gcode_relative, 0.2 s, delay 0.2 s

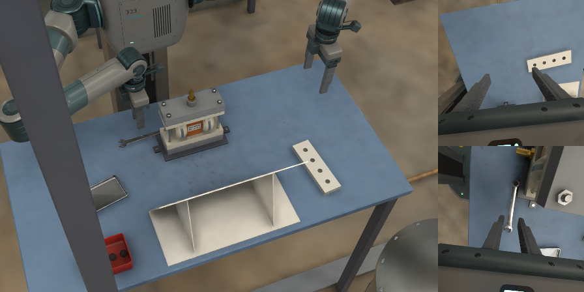R 390 -135 978, 0 0 -100, 100 1 0, 32. L 538 399 1119, 0 0 -100, 100 -3 0, 98. Base. Camera 1532 -394 2420, -53 26 -81, 39 92 3

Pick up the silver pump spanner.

T1 G91 G1 X0.8 Y-0.1 Z-28.2
